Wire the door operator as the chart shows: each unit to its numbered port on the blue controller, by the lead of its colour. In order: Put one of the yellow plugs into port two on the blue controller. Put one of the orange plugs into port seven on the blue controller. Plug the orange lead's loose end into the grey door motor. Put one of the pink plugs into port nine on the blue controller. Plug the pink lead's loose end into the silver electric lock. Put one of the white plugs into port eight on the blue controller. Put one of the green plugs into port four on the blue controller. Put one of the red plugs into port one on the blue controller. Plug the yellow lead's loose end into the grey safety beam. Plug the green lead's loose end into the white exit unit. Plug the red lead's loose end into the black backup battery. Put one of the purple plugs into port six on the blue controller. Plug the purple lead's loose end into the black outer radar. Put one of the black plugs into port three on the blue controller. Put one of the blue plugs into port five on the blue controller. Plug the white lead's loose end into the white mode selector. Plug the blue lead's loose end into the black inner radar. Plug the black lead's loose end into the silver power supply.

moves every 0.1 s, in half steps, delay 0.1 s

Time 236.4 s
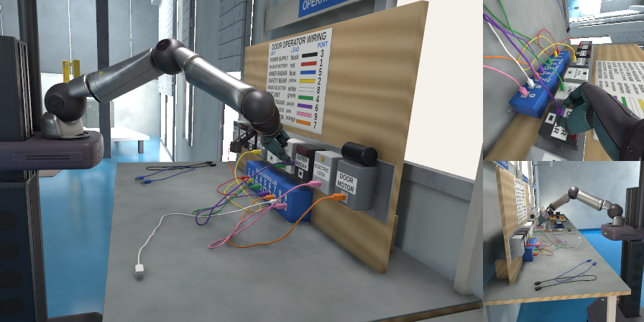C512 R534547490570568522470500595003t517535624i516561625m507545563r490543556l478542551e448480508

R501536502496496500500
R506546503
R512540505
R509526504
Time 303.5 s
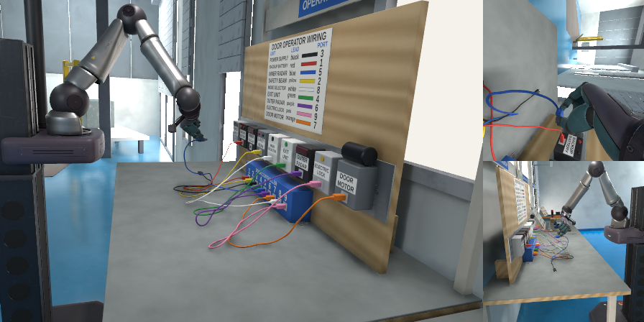C512 R466548587558569544440500580003t515535624i516560625m506545563r490542556l478542551e401447569

R597484519499568498500
R610488521499552498500
R625490524499532498500
R628498525
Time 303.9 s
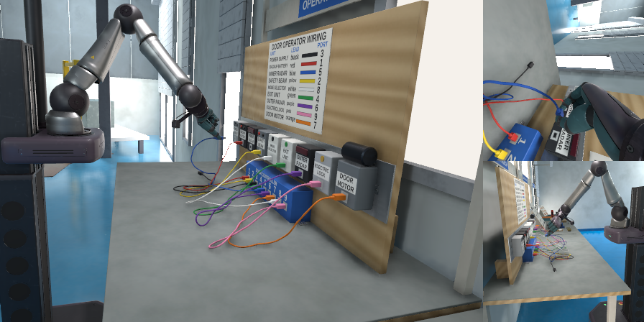C512 R485546589569569523469500595003t516535624i516560625m506545563r490543556l478542551e401448573

R619504525
R588506522
R550504511
hold
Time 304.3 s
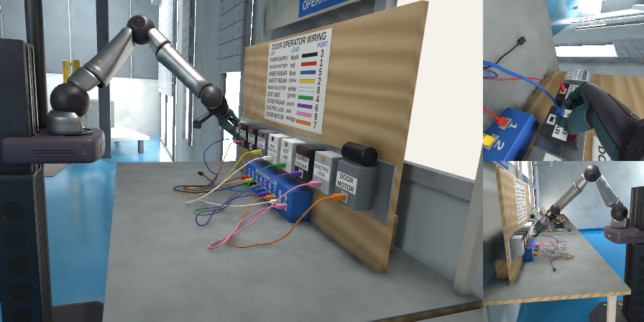C512 R502547593569569521471500596003t516535624i516560625m506545563r490543556l478542551e409455575

R503500501
hold
hold
hold
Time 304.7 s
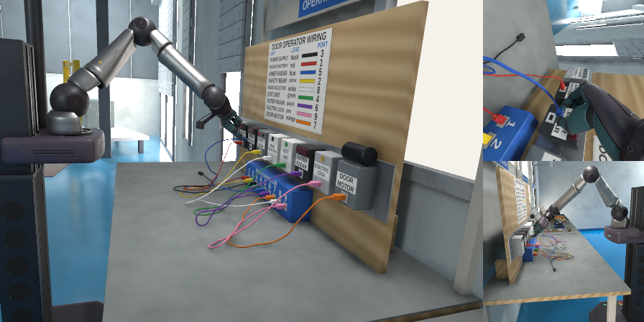C512 R502547593570568521470501595003t516535624i516560625m506545563r490543556l478542551e410456576

R499518498503498501500
R502536499504498500500e525528509
R504546500
R508540502
R507526501502500499500
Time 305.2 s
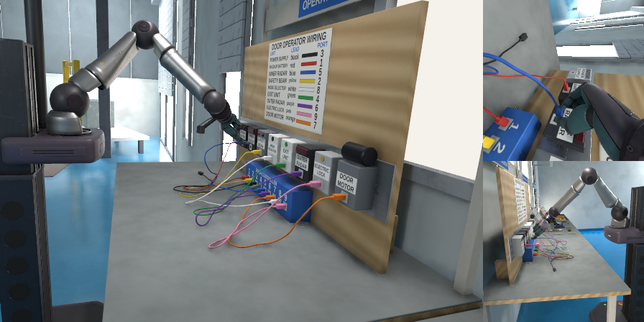C512 R503553594569568523469499595003t516535624i516560625m506545563r490543556l478542551e414460577

hold
hold
hold
hold
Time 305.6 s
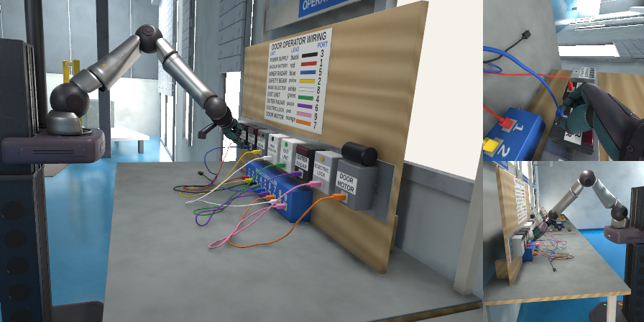C512 R504555594570568523470498595003t516535624i516560625m506545563r490543556l478542551e415461577

R499498498
R502496499
R504496500
R507496501
R510498501
R513498502
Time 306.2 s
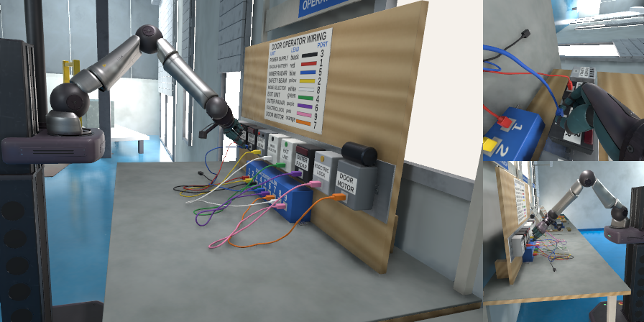C512 R505555594570568523469499595003t516535624i516560625m506545563r490543556l478542551e415462577

R513498502
R510498501
hold
hold
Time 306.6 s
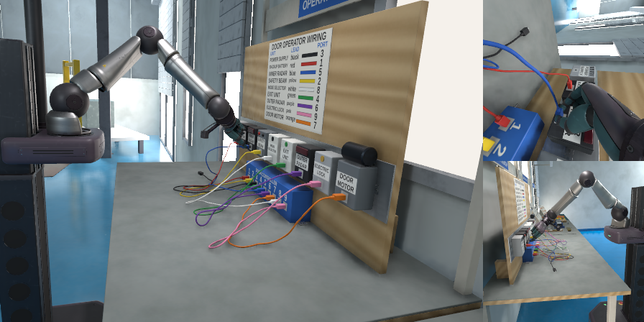C512 R506555595569568523469499595003t517535624i516560625m506545563r490543556l478542551e416462577

hold
R511500499500498496500t501521492i503480492r500500501
R515502498500498491500t502531485i505470485m500500501
R518500499t503535482i506466482
R522498499i506465481m500499500r500501500
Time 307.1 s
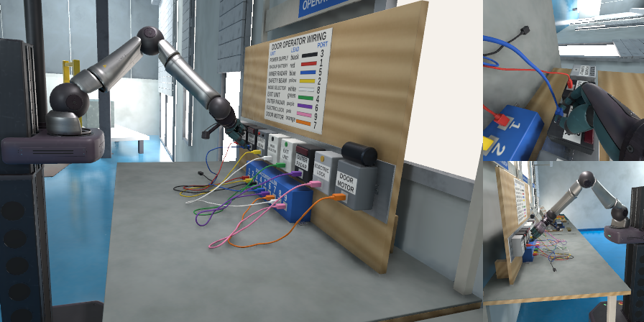C512 R507555595571567524468499595002t518536624i517560625m507545563r490542556l478542551e417463577

R527498499m500500499
R530498500t501533483
Rt502534482
hold
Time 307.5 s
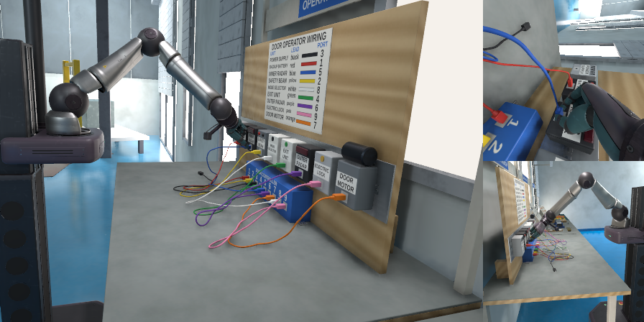C512 R509555595571566524468500595001t518536624i516560625m507545563r490543556l478542551e418464577

hold
R505500497
R491500496
R489500497
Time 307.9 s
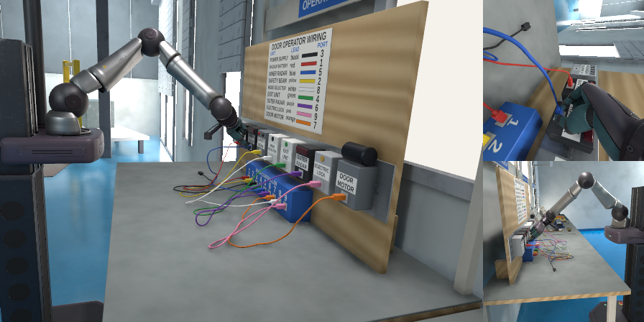C512 R508555595571566524468500595002t518536624i516560625m507545563r490543556l478542551e418464577

hold
hold
hold
hold
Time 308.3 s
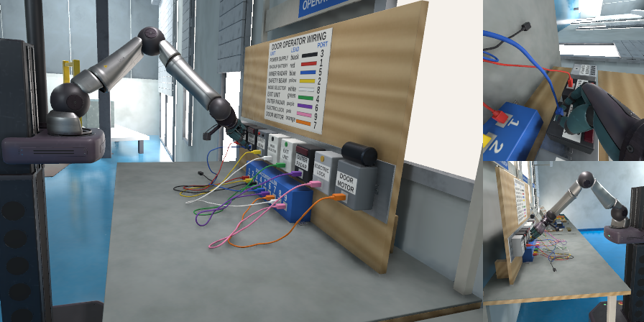C512 R508555595572565524468500595002t517536624i516560625m507545563r490543556l478542551e417463577

Rt501519493i503481493
Rt501500500i500499500
Rt500498500i500502500
Rt500496500i500504500
Rt500491499i500508499m500500502r500499502l500499501
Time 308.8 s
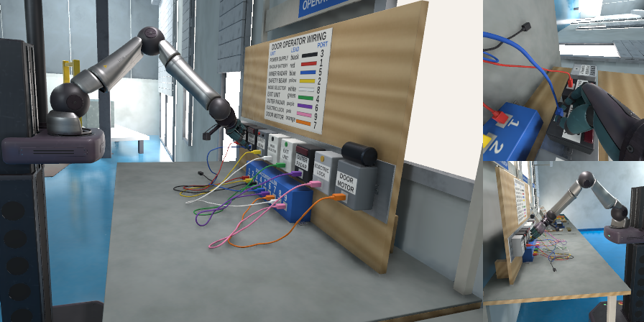C512 R508555595572565524468500595006t517533624i515563626m507545563r490543556l478542551e417463577

Rt499491500m500497504r500500504l501497503
Rt499494500i500503500m500499505r500499504l500499503
Rm500500506l501499505
R483490494499500503500t499500500m500500506r500497504l500499504
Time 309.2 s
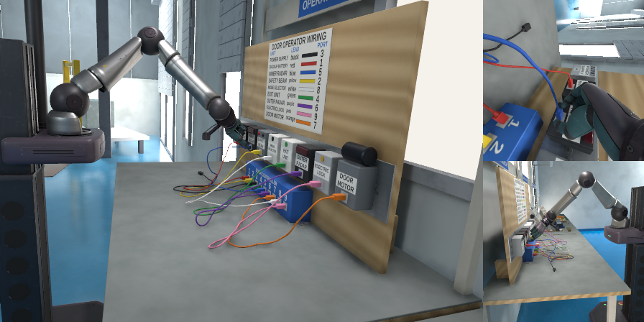C512 R507555595572565524469500595017t516525624i515569625m507543567r490542560l478540554e417463577

R457476487498500505500m500500502r500498504l501499504
R421464489496500509500m500500502l500500502
R388458496495500516500m500500502r500500502l500500502
R369468515492500523500r500500502l500500501e406432499
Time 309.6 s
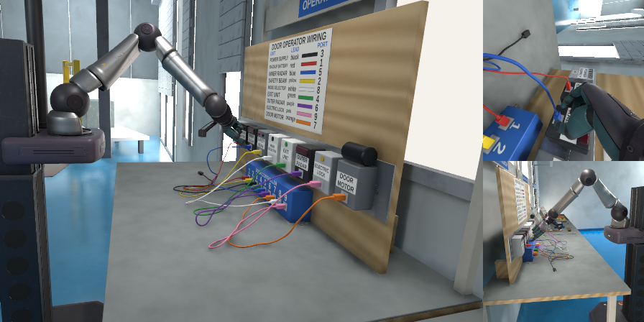C512 R500551594570568523469500595016t515525624i516569625m507543571r490540564l479539559e409455576

R361488538490502528500m500500502e404444505
R372522562490502531500e424468519
R395558579490502531500e455500534
R429590578490502531500
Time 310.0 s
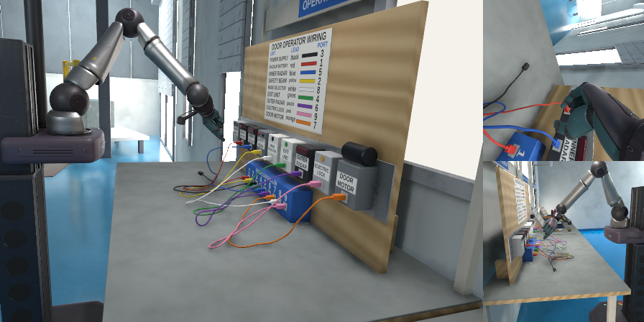C512 R478551601558579519469500595016t515525624i516569625m507543574r490540566l478539560e395448578

R464616568490502531500
R495620549492500527500
R513612527494500522500
R519584510496500514500
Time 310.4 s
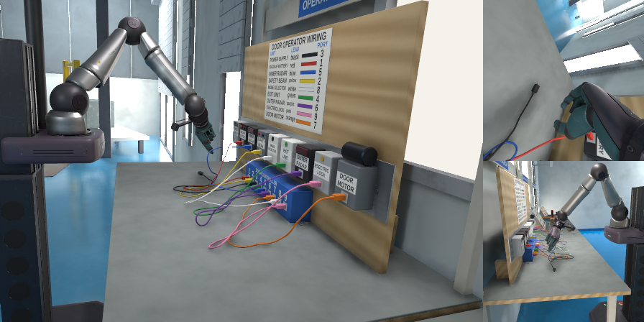C512 R471570612544589513470501595016t515525624i516569625m507543574r490540566l478539560e402460588

R512548500
hold
hold
hold
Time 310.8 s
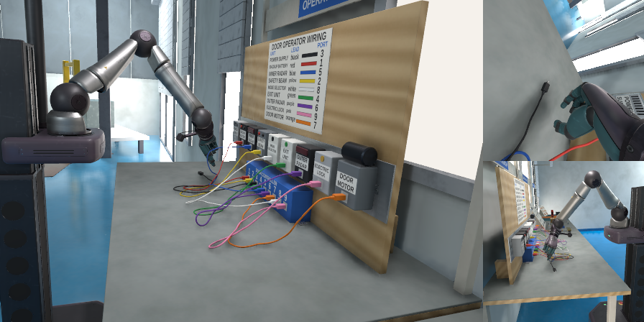C512 R473578613540591512470501595016t515525624i516569625m507543574r490540566l478539560e406464589

R499526498t500504500i500495500
R499550498
R499566498i500495500e529550520
R499562498t500503501i500496500e526548518
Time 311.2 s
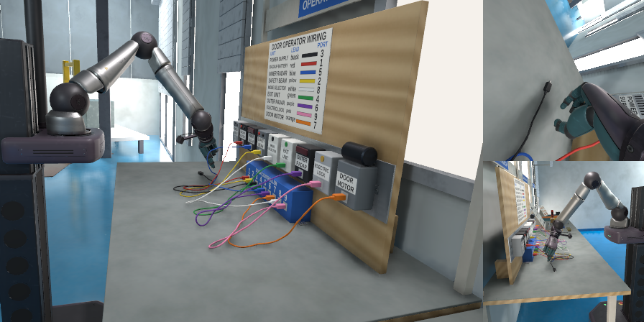C512 R473583613540591512470501595011t515528624i516564626m507543574r490540566l478539560e409469591

R499548498t500503501e519538514
R494534497t500504500
R478518494t500505498i501494498
R457508489t500502500i500499500
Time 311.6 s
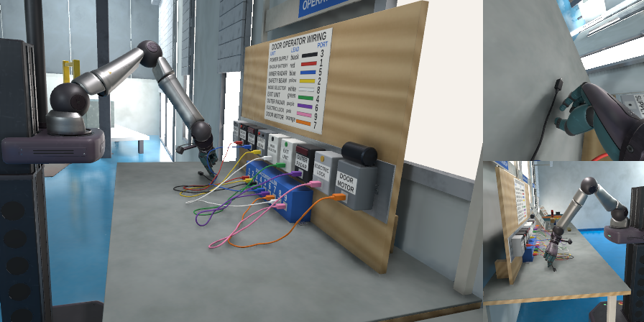C512 R473591613540591512470501595005t515532625i516561626m507543574r490540566l478539560e412473593

R442502486
R437500485
R436500483t501505499i501495499m500500499r500500499l500500499
R436500483t501508498i501492498m500500497r500500497l501500497
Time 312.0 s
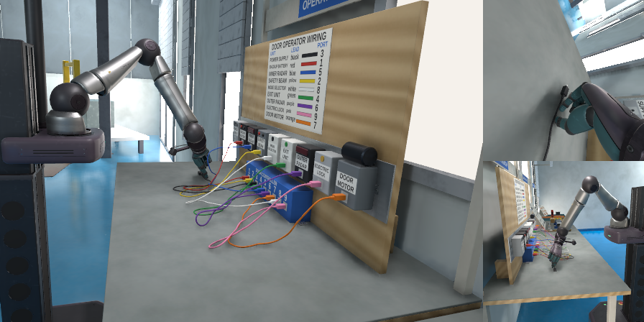C512 R464592611541590512470500595003t515533625i516560625m507543574r490540566l478539560e408470593

R434500484t500500499i500499500
R437500485t499498501r500501498l500501498e476486506
R435500486501500502500r500501500l500501500e474488507
R437498485m500500501r500500501l500500501
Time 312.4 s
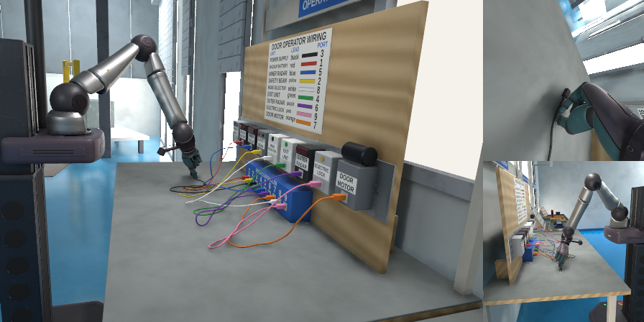C512 R454592609541590512470500595000t515536624i516556625m507543571r490540563l479540557e404467594

R436500483i500500501
R439498485t501501499m500500502r500500501
R463488491i500499500l500500501
R489474497t500502500
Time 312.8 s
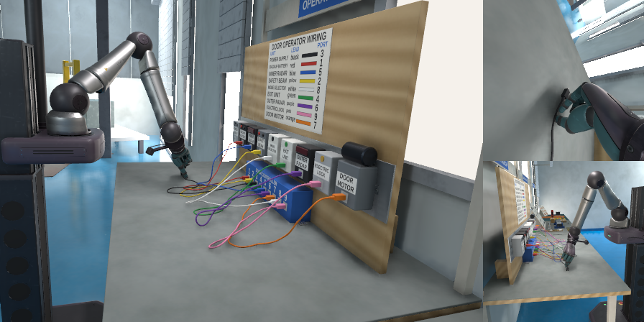C512 R444592606540591513470500595000t515536624i516556626m507543573r490540564l479539558e401465594

R504442500t500501500
R506420499t500496500i499505500m499500501r500500502l500500501
R501430497t500496500
Rm500500501
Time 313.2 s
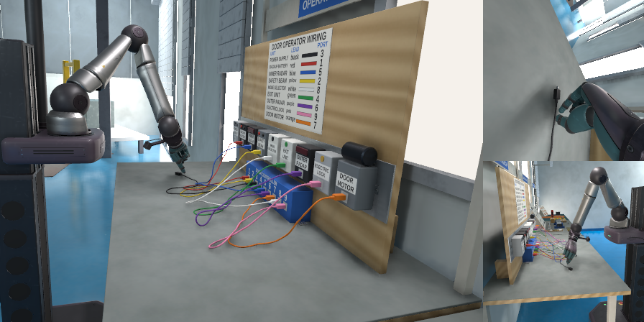C512 R444583607540591513470500595001t515535624i516558625m506543574r490540565l478539559e396456588

hold
Ri500501500
hold
Rt500497500i500503500
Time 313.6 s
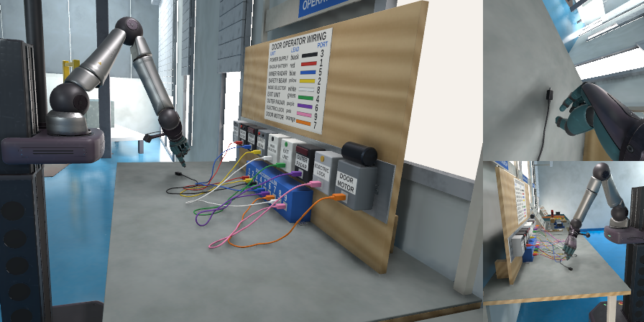C512 R444580606540591512470500595004t515533624i516560625m506544574r490540566l478539559e395454587

R485492497500494500500t500492500i499508500
R468484495500488500500
R460478494500472500500
R464480493500458500500i500502500
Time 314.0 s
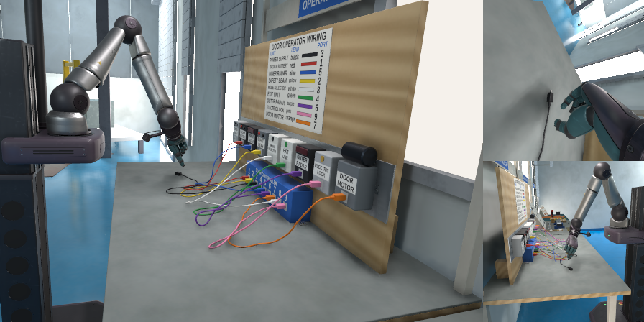C512 R440578606539591515464500593015t515526624i515568625m507544574r490540566l478539559e393452585

R471484493499446503500
R477486495499438503500
R477486495499434503500
R477486495499434503500e511512508
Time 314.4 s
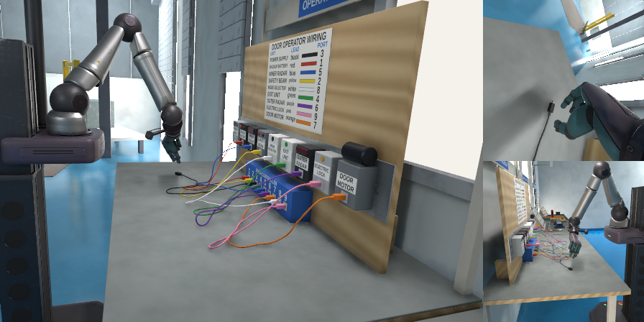C512 R435575606532591527435500576016t515525624i515568625m507544574r490540566l478539559e395452584

R476484497498432501500
R477484499498430501500
R479482503498428501500
R481482506498428501500
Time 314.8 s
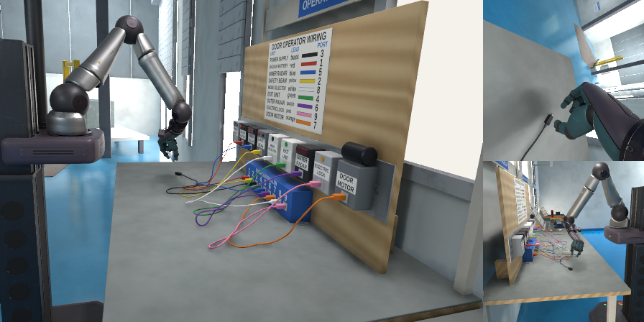C512 R431573607519591536411500545016t515525624i515568625m507544574r490540566l478539559e396454585

R487484514498428501500
R496488518498428501500
R508494523498430501500
R517498523498430501500
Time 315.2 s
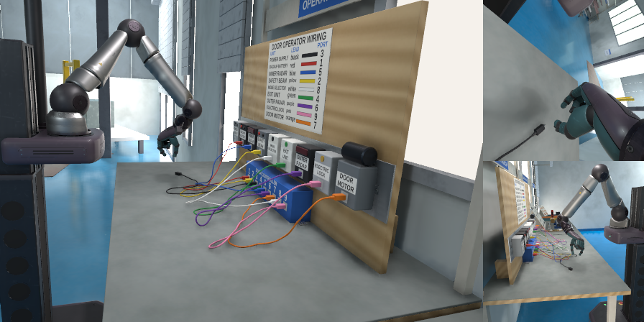C512 R429571610502592540400500505016t515525624i515568625m507544574r490540566l478539559e397457588

R522502520498432501500
R524504519498434501500
R523506517497436499500
R522508515497438499500
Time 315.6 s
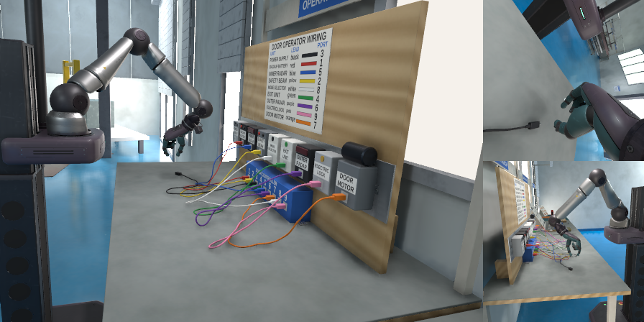C512 R433571613487592536406500467016t515525624i515568625m507544574r490540566l478539559e401464593

R520508516499440498500
R519510514500442500500
R521516513499446498500
R520522512499452498500
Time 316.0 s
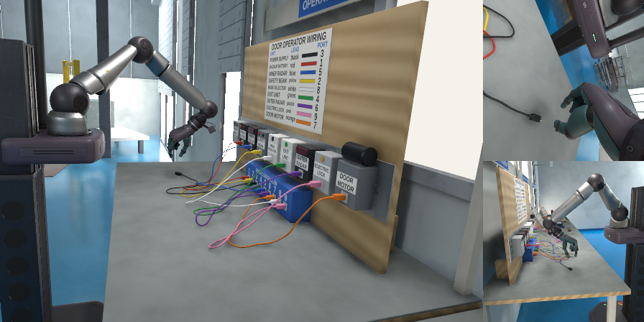C512 R436573616476593529422500437016t515525624i515568625m507544574r490540566l478539559e402471598

R515520510499466498500
hold
hold
hold
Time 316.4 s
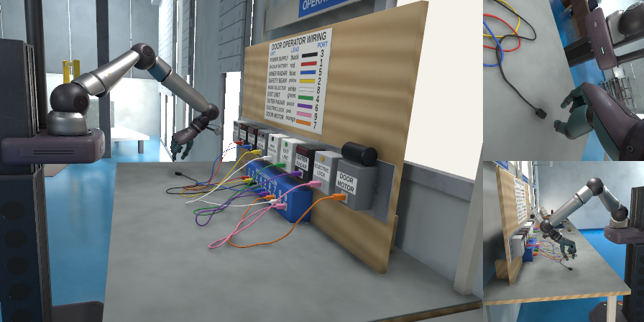C512 R438576617472593525432500426016t515525624i515568625m507544574r490540566l478539559e403475600

R499528498
R499558498
R499576498
R499572498
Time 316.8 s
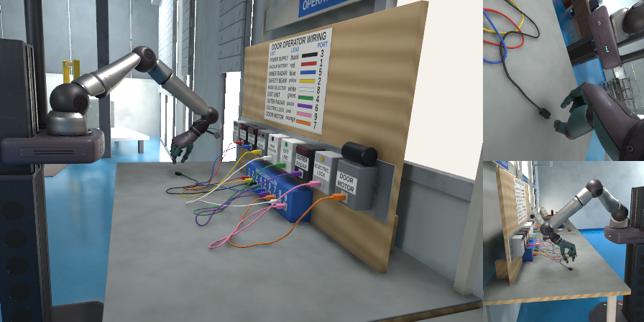C512 R438583617472593525433500426016t515525624i515568625m507544574r490540566l478539559e405480602

R498554496
R498538496
R499522498
hold
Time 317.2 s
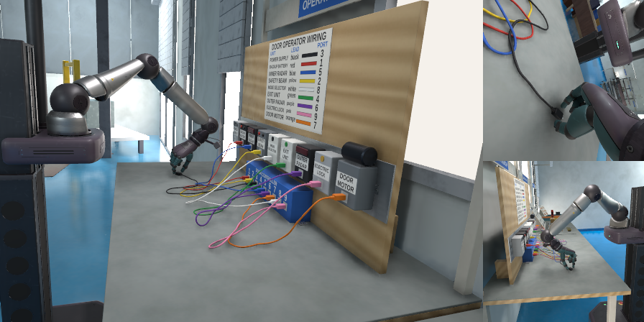C512 R438591617472593525432500426016t515525624i515568625m507544574r490540566l478539559e406485603

R499502498
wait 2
Rt500505500i500496500
hold
Ri500495500
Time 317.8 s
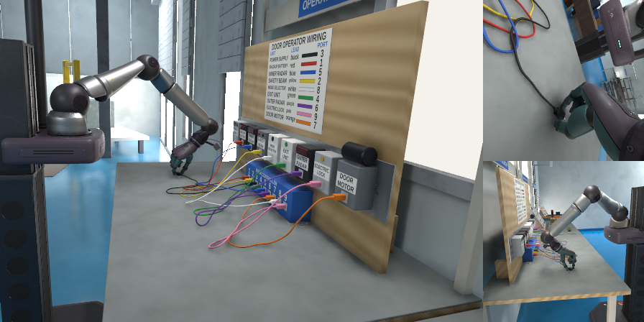C512 R438592617473593525432500426011t515529624i515566625m507543574r490540566l478539559e407485603

Rt500504500i500495500
Ri500495500
Rt500503500i500495500
Rt500504500i501495500
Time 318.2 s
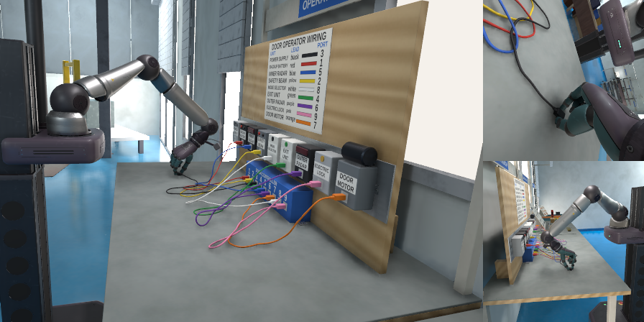C512 R438592617473593525432500426006t515532624i515561626m507543574r490540566l478539559e407485603

Ri501496499
Rt501509497i502490496m500500497r500500498l501500498
Rt502515494i503484493r500500497
Rt502516494m500500497l501500497
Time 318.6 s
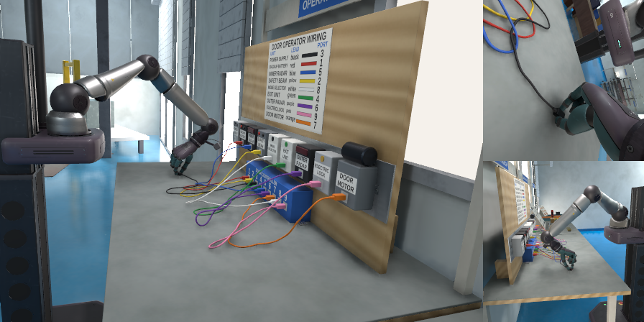C512 R438592617473593525432500426004t515533624i516559625m507544572r490540565l479539558e407485603

Rt502517494i502484494m500500497r500500497
Rm500500497r500500497l500500498
Rm500500497l500500498
Rm500500497r500500497l500500498
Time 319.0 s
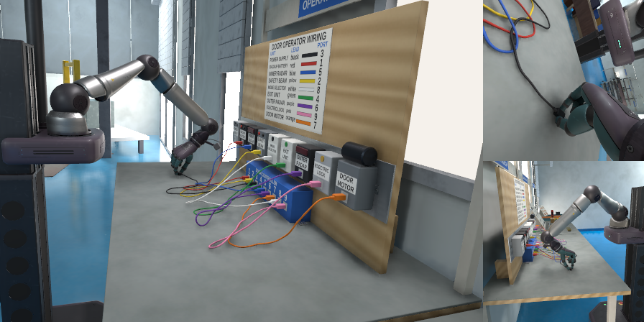C512 R438592617473593525432500426003t515533624i516559625m507544568r491540561l479540555e407485603

hold
R498496496500502500500m500500497r499500497l500501498
R498478496500508500500
R501460497500518500500m500500497r500501498l500501498
R501456497500534500500
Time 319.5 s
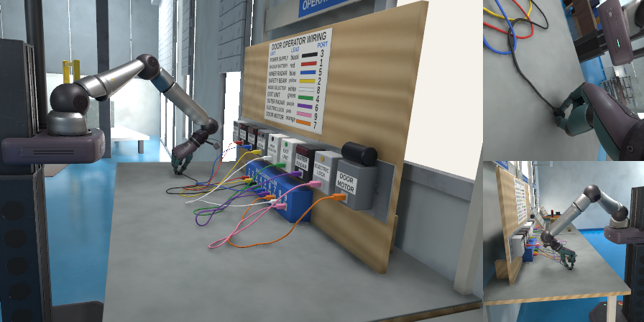C512 R438589617474593526430500429003t515533624i516559625m507544565r490540558l478541552e406483602

R498462496500548500500
R498470496500558500500m500501499r499501499l500501499
R498474496500562500500
R498474496501566502500
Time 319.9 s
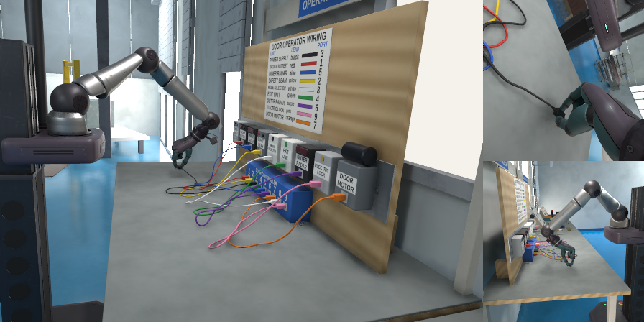C512 R438584617483593532412500453004t515533624i516559625m507545563r490542556l478542551e407477599

R498474496503566501500r500502499
R496472497502568499500
R499472498500570500500
R500474500500572500500
